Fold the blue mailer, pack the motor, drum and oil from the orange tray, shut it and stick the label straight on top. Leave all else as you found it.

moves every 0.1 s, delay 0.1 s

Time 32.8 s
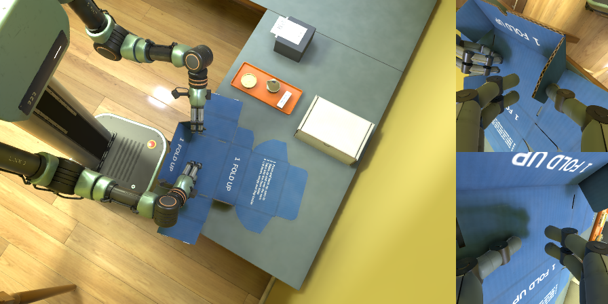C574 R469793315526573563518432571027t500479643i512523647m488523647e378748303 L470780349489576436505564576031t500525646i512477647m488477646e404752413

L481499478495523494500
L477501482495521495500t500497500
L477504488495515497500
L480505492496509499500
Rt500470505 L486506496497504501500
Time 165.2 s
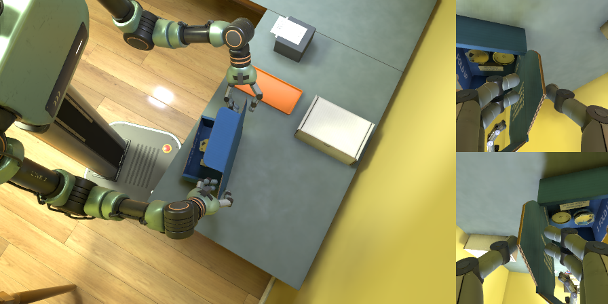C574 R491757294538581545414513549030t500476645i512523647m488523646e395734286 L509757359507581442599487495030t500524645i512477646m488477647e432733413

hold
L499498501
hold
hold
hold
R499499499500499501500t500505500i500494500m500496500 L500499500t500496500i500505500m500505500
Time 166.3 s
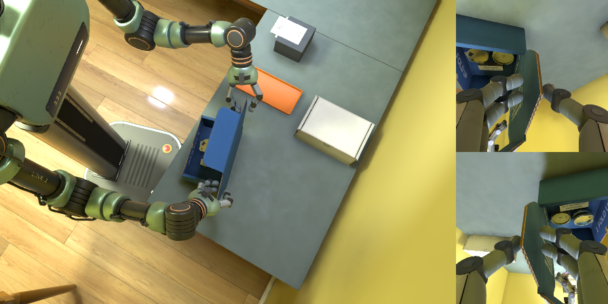C574 R491757293537581545413512548017t500483645i512515647m488518646e396734286 L510757359507581442599488495019t500519645i512483647m488484647e432733413

R496499502501503502500t500505500i500494499m500496500 L495499501500497502500t500496500i500505500m500506499
R492500503502508504500t500505500i500495500m500496500 L491500501500492504500t500496500i500505500m500506499
R489500506507518507500t500505500i500496500m500496500 L487500500498482510500t500496500i500505500m500505500
R487500509511528510500t500499500i500496500m500496500 L484499499496472515500t500496500i500505500m500504500
R486500513515534511500t500498500i500496500m500496500 L482500496492466517500t500501500i500505500m500499500
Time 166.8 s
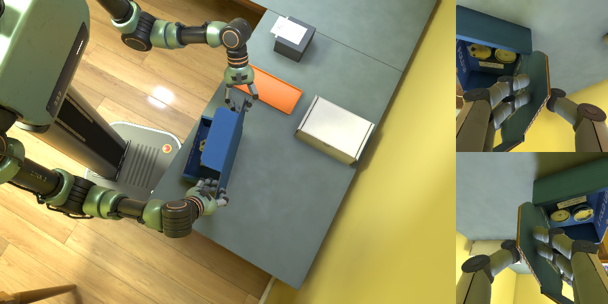C574 R488758295539581544424501565004t500489646i512508647m488512646e390735289 L506758359509581442599499514007t500514645i512490647m488491647e426735413

R487500515518537509500t500504499i500499500m500499500 L482501493488463516500i500505500
R489502517521538505500t500510496i500498498m500499499 L483502491484462515500t500496498i500501499m500504498
R491503518522537500500t500515494i500496497m500497498 L483503489481463512500t500489496i500502498m500506498
R493504518522533496500m500495498 L484504488479467507500t500485495i500503497m500508498
R493505517519527492500t500511496 L485505489480472502500
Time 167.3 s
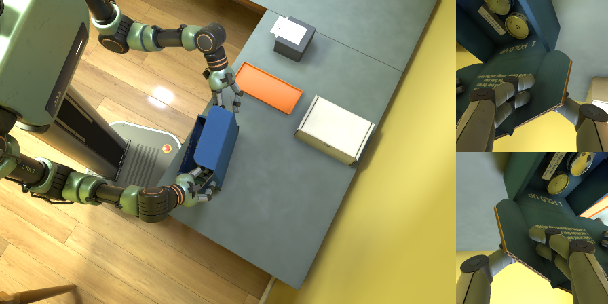C574 R483759303561570538481466592002t500489645i512503644m488512646e371737303 L498758355530570435565535568006t500517646i512495645m488492646e402737412

R491507513511517489500 L486507494485483496500i500502499
R488510509504508488500i500496498 L486510499491492491500t500492497i500503499
R487514507500501487500i500494498 L486513501494499488500i500505498
R486517506498498486500t500507498i500493497 L485517502495502487500
R486521505495497486500 L486520503497503486500i500506497
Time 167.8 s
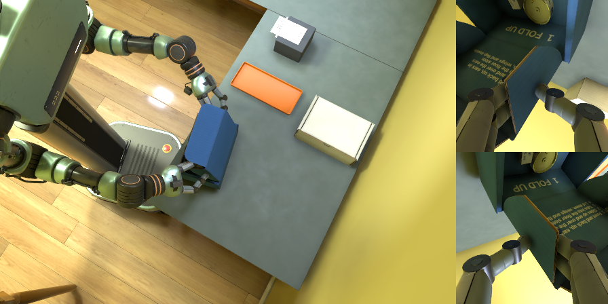C574 R477762307581549532491456590000t500491644i512507646m488511646e353733312 L491762354552549430555543571001t500512644i512494646m488494646e383734414

R488523504494497487500i500491496 L488522503499504486500
R492522502493497489500 L491521503500503487500
R496520501494497491500 L494519502501502489500t500495499i500508497
R499514500496498495500t500504499i500489495 L498513500501502493500
L500506499
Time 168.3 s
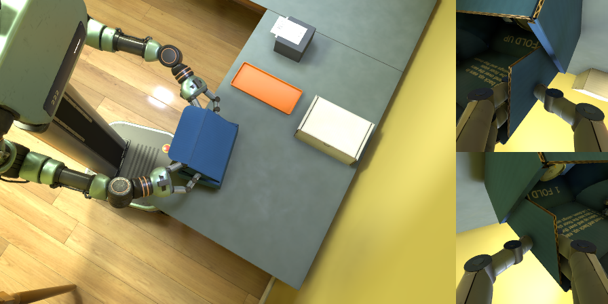C574 R472770309588535531480468593000t500493644i512507647m488512646e346731311 L486770356558536427566531568000t500510644i512494646m488493646e377732418

hold
hold
Lt500496499i500508496
R501500499500500500500
hold
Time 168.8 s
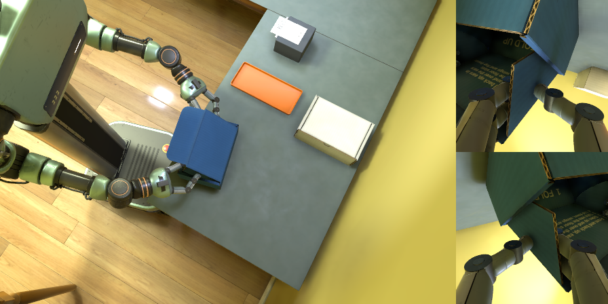C574 R471771308589534531479470593000t500493644i512508647m488512646e346730311 L485771356559534427567530568000t500511644i512494646m488493646e377731418

hold
Rt500503499i500488493
hold
Rt500502500i500490495m500496499
Rt500501500i500496499m500499500 Lt500497499i500508495
Rt500499500i500501500m500501500
Rt500498500i500502500m500502500
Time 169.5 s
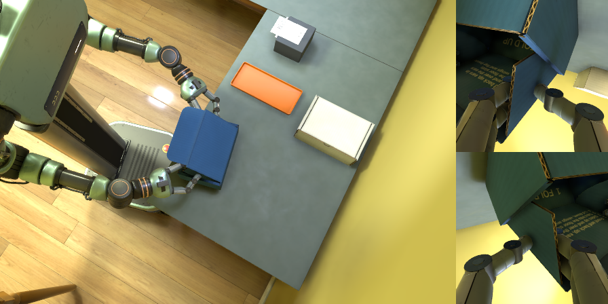C574 R472771308589533531479470593001t500492644i512508647m488512646e346730311 L486771356559534427567530568000t500511644i512495645m488493647e377731418

Rt500497500i500503500m500504500
Rt500496500i500504500m500505500
Rt500486501i500513500m500513500
Rt500477501i500520500m500522500
Rt500474501i500523500m500531499
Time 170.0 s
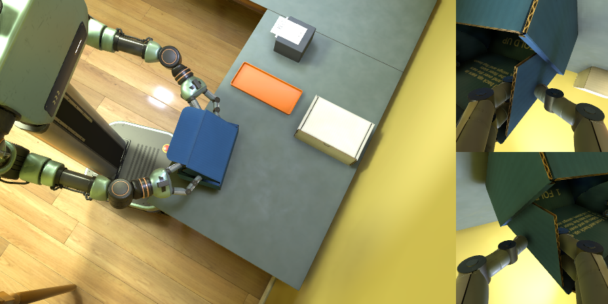C574 R472771308589534531479470593019t500482645i512517647m488520646e346730310 L486771356559534427567530568000t500511644i512495645m488493647e377731418

Rt500480500i500520499m500532497
Rt500489500m500526496
Rm500517497
R499500501m500509498
R492505503500500501500i500501500m500502500
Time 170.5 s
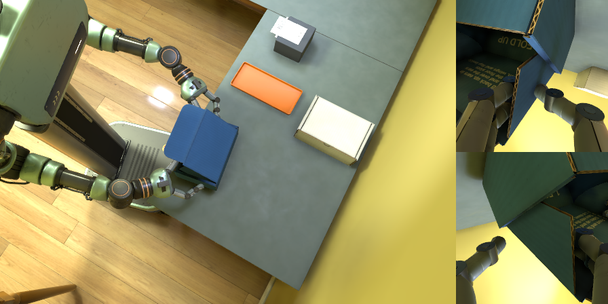C574 R472771308589534531479470593072t500459646i512540646m488556644e346731311 L486771356559534427567530568000t500511644i512495645m488493647e377731418

R482510506m500498501
R472509507m500493502
R467504504m500487503
R471498489m500486502 Lt500497500m500507497
R479494472
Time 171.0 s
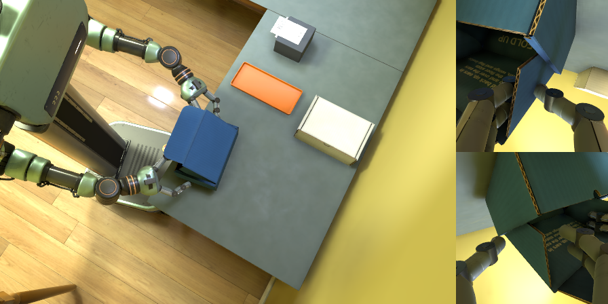C574 R458774309589535531479470593068t500459646i512540646m488547646e335725310 L486771356558534426567530567000t500511644i512495645m488492647e377732418

R491488464m500494501
R499483465501500501500
R503484479507501506500
R503489494515503513500m500499500
R501492502519503516500
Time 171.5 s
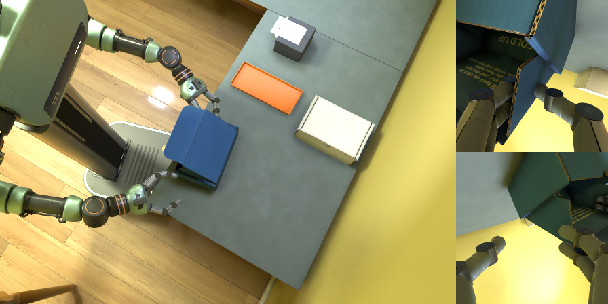C574 R456767296586539534484458589065t500459646i512540646m488541647e331722288 L486771356558534426567530567000t500511644i512495645m488492647e377732418

R500492503522503518500
R501491502525504521500
R502490502527505523500
R502488504528506526500
R502485506529507528500
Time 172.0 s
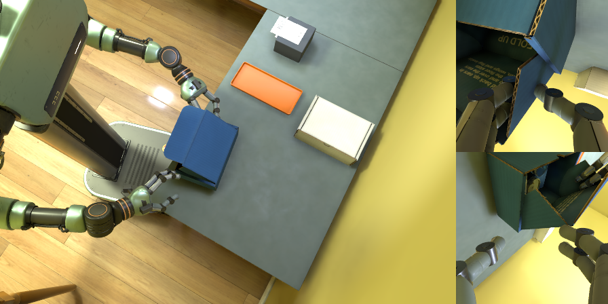C574 R456762298571550549515421559065t500459646i512540646m488541647e336723275 L486771356558534426567530568000t500511644i512495645m488492647e377732418

R502482507529508530500
R503479510527509531500
R504476512525510533500
R506475514524511536500
R508475516524512539500
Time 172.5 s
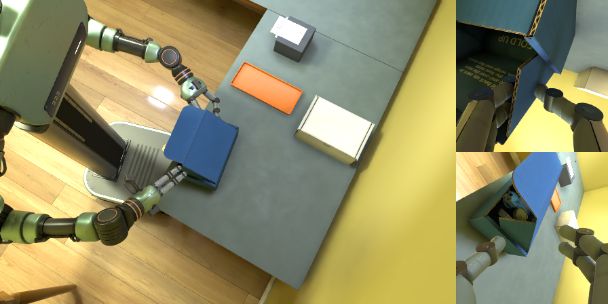C574 R457751303550557566568428511065t500459646i512540646m488541647e350727268 L486771356558534426567530568000t500511644i512495645m488492647e377732418

R514483523523512543500
R520496529520512544500
R526505536518512545500
R527512539515510544500
R522518535510508539500
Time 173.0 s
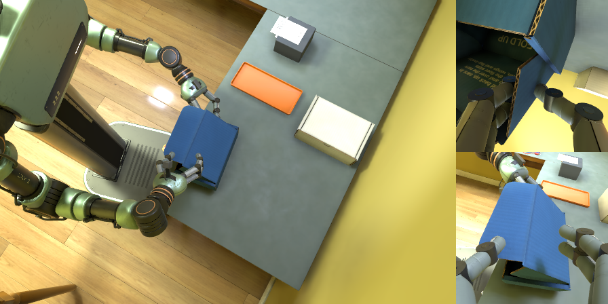C574 R468750320519556581597502476065t500459646i512540646m488541647e382737291 L486771356558534426567530568000t500511644i512495645m488492647e377731418

R514522527504505530500
R506515514501503516500
R501505505500501506500
hold
hold
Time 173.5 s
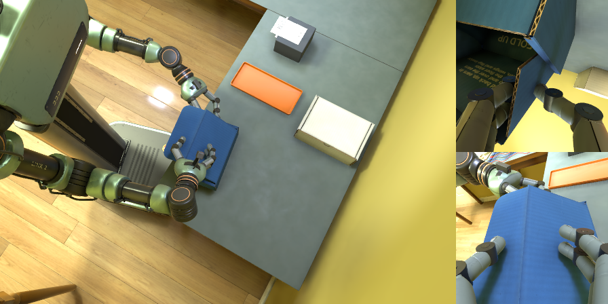C574 R472756327507556583591531472065t500459646i512540646m488541647e393735299 L486771356558534426567530568000t500510644i512495645m488492647e377731418

L499499500500500500500
hold
L500500500
hold
R499499500 L499499500500500500500
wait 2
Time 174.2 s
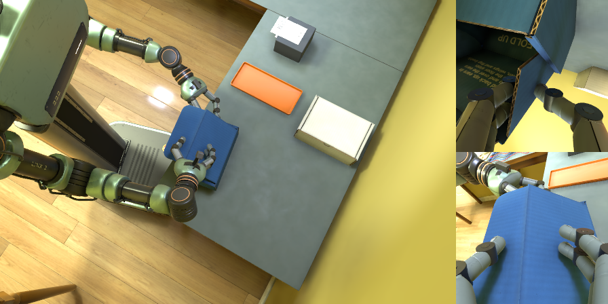C574 R472756327507556583591531472065t500459646i512540646m488541647e392735299 L486771356559534427567530568000t500511645i512495645m488492647e377731418

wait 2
Lt500498499i500504498m500504498
Lt500499500i500501500m500501500
Lt500502500i500498500m500498500
Lt500503500i500497500m500497500
Lt500505500i500496499m500496499
Lt500507500i500492500m500491499
Lt500506501i500492501m500493500
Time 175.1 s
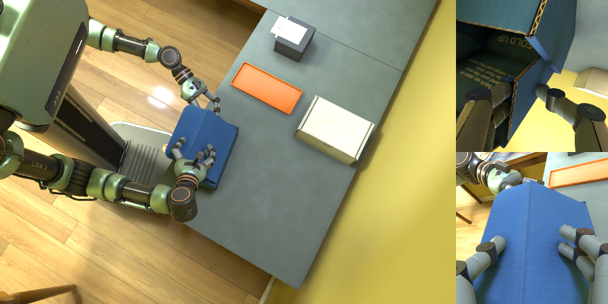C574 R472756327507556583591530472065t500459646i512540646m488541647e393735299 L486771356559534427567530568006t500514644i512492645m488489647e377731418

Lt500503501i500493502
hold
Li500497501
L494502502
L486508505501501500500
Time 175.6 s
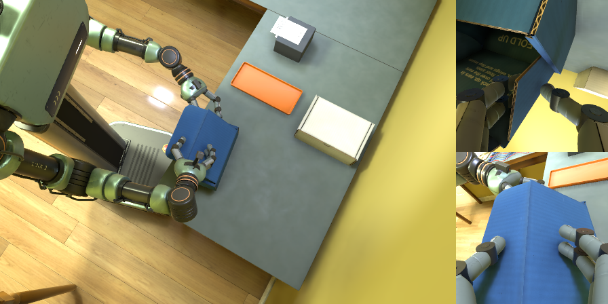C574 R472756327507556583591531472065t500459646i512540646m488541647e392735299 L486771356559534427567530568019t500519645i512483646m488483647e376731418

L478510509
L471507514500500500500
L476501522
L491495533
L507489536
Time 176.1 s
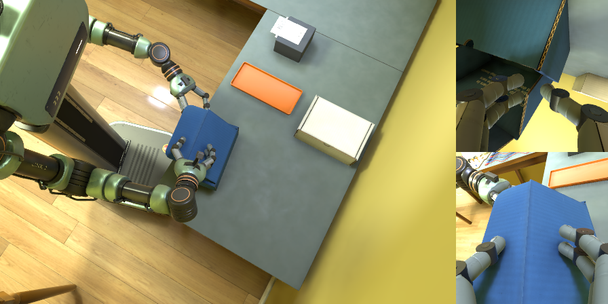C574 R472756327507556583591530472065t500459646i512540646m488541647e392735299 L475774364558535426567530568019t500519645i512482647m488483647e369726431

L519483532
L526485518500502505500
L531493499500504513500
L536500488501506519500
L538503483501507521500
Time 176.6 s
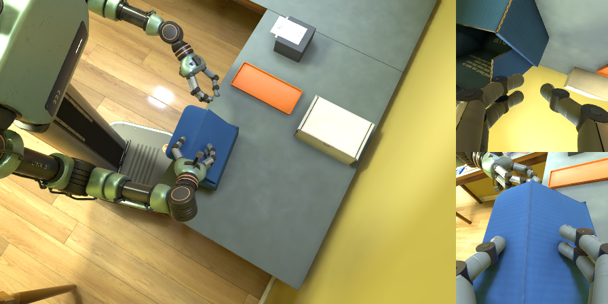C574 R472756327507556583591530472065t500459646i512540646m488541647e393735299 L488769373550542424566539564019t500519645i512482647m488483647e389729443

L542504480501507523500
L545505477501508525500
L544504474501508524500
L541504473501507522500
L532506471501507520500
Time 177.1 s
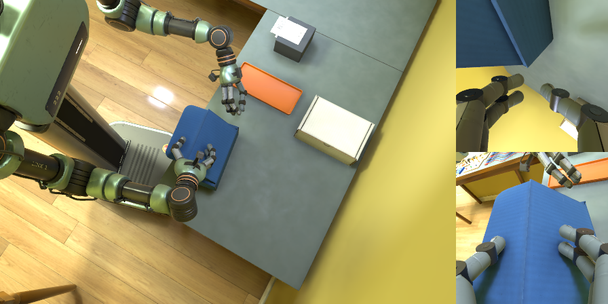C574 R472756327507556582591530472065t500458646i512540646m488541647e392735299 L510773361516558420553563557019t500519645i512482647m488483647e427734423

L516510469501507520500
L505514466501507520500
L496516467501506519500
L489516470501505516500
L484516472501505515500
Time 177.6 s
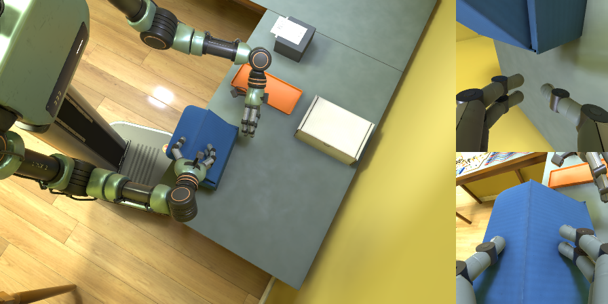C574 R472756327507556583591530472065t500458646i512540646m488541647e392735299 L515780343484559421533579552019t500519645i512482647m488483647e450724405

L484514476501504513500
L491507487501502507500
L496502497
hold
hold
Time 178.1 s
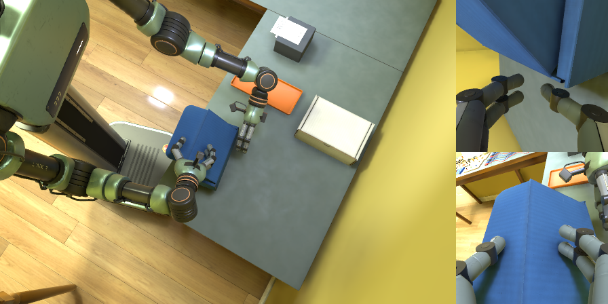C574 R472756327507556583591531472065t500458646i512540646m488541647e392735299 L510785335472557423523582552019t500519645i512482647m488483647e456719399

hold
L499499500
hold
L498499500
hold
hold
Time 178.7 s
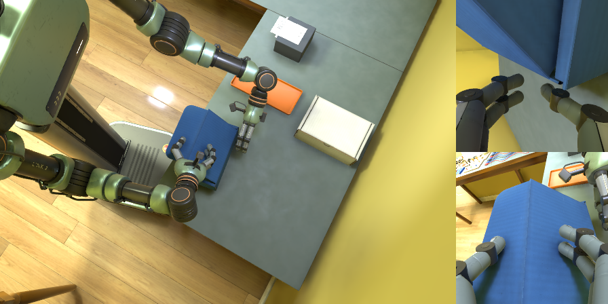C574 R472756327507556583591531472065t500458646i512540646m488541647e392735299 L509785335472557423524582552019t500519645i512482647m488483647e455719400

L499498500
Rt500502500i500498500m500498500
R496501501498503495500t500510500i500490500m500490500 L494501499
R492504502496507487500t500512500i500488500m500488500 L487505497
R491507502493506478500t500512500i500489500m500489500 L484504498
R493510502490503471500t500503499i500500499m500497499 L488500501
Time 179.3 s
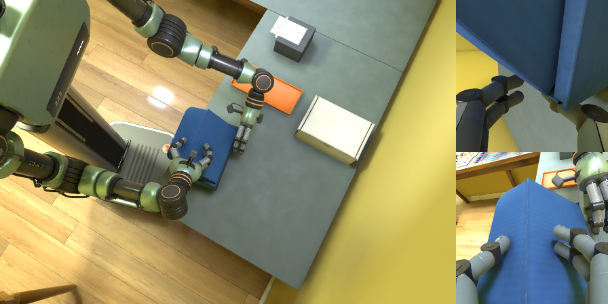C574 R471758327523558578593512464048t500467646i512530646m488533647e382737303 L506786334472557423524582552019t500519645i512482647m488483647e451722400

R497513501488501468500i500503500m500500499 L494499502
R500515500488500467500t500507499i500496500m500494499 L497500501
R501512499490500472500t500508499i500494500
R501509499491501478500
R501505499494501486500t500507499 Li500499500
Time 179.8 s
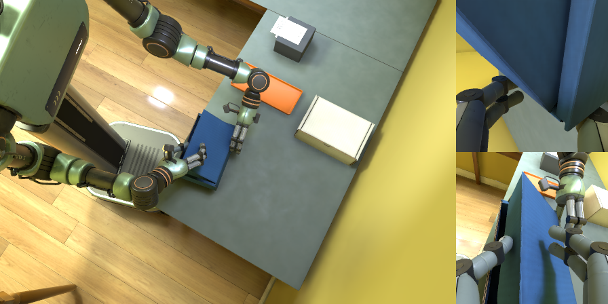C574 R470764327553553566584458467040t500470645i512526646m488526646e364735312 L504786335472557423524582552019t500519645i512483646m488483647e450723400

Rt500507499i500498500m500498500 Li500498500
R502501499i500497499m500497499
Rt500500501i500502501m500502501
Li500498501
hold
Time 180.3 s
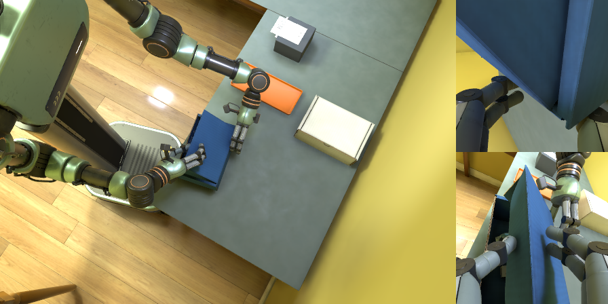C574 R471764327555552565582454467037t500472645i512526647m488526647e362735313 L504786335472557423524582552019t500519645i512483646m488483647e450723400

R499499500500500500500i500501500m500501500 L499499500
Li500498501
hold
Li500498501
hold
R499501501499500498500 L498499500
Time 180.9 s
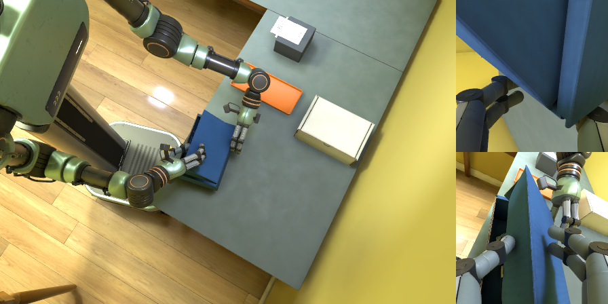C574 R470764327555552565583454467039t500471646i512527647m488527647e362735313 L505786335472557423524582552019t500519645i512482647m488483647e450723400

R497505502498500495500t500502500 L497500499
R495509502497500492500 Li500497500
R493511503497500490500t500502499
R493511503497500491500
R493510502497500493500m500498500
